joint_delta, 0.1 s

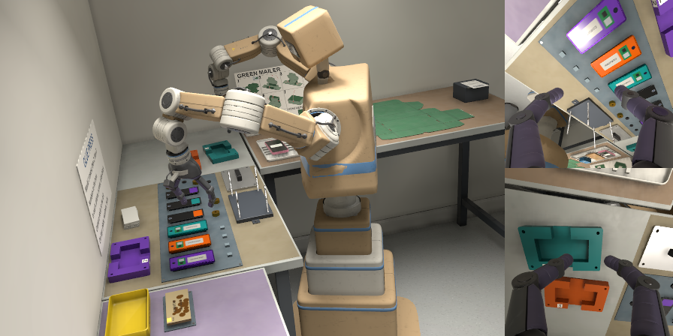R joints 131 28 -140 75 -71 39 11, 472 -370 127, 0 0 -100, -46 89 0, 41, tips 0 -29 146, 0 28 147. L joints 146 50 -135 95 -80 44 -66, 370 375 173, -6 -24 -97, 97 -23 0, 69, tips 0 43 146, 0 -42 147. Torso joints 397. Base. Camera -120 1624 810, 23 -89 -39, -97 -19 -12

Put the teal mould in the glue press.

R500501500501500500500501t500500500i500500500 L500500500500500500500501t500500500i500500500 B506504503
